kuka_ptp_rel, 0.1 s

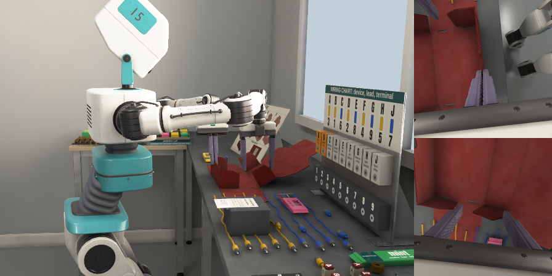R joints 97 25 -91 81 -86 94 -22, 529 -123 87, 3 -2 -100, 98 -21 4, 94. L joints 84 37 -78 105 -81 82 -35, 424 59 71, -7 -35 -94, -98 21 -1, 3. Torso joints 313. Base. Camera -187 -1462 444, 35 92 -16, 94 -35 1

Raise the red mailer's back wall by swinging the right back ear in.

R: PTP_REL {A1 0.30, A2 0.65, A3 0.27, A4 2.25, A5 0.36, A6 0.26, A7 1.65}
R: GRIP(92.3)
L: GRIP(0.0)
